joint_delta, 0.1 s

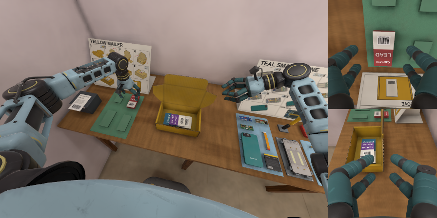R joints 49 41 -34 71 106 -87 17, 556 -188 219, 1 82 -58, 100 -2 0, 25, tips 18 -21 131, 19 21 131, -19 21 131, -19 -20 131. L joints 69 49 -78 77 78 -83 -63, 543 308 95, -1 -1 -100, 1 100 -1, 76, tips 18 46 131, 19 -47 131, -19 -47 131, -19 46 131. Torso joints 742. Base. Head 12 55. Camera 125 15 628, 56 12 -82, 21 -98 0

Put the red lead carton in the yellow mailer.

R500500500500500500500501t500500500i500500500m500500500r500500500 L488495497491490518496499t500500500i500500500m500500500r500500500 B500500500
